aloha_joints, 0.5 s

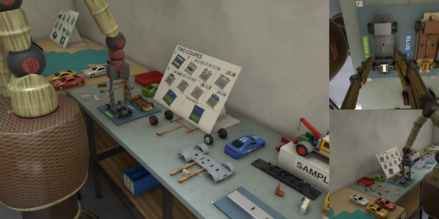R joints 0 -7 44 118 -1 25 90, 387 1 67, 0 -1 -100, 100 1 0, 55. Torso joints 192. Base. Camera -158 -1096 647, 52 72 -46, 81 -58 1
[-0.005, -0.131, 0.764, 2.061, -0.011, 0.442, 1.579, 0.42, 0.192, 0.000, 0.000, 0.000]

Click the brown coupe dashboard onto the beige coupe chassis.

[-0.208, -0.124, 0.705, 2.014, -0.009, 0.549, 1.849, 0.42, 0.192, 0.000, 0.000, 0.000]
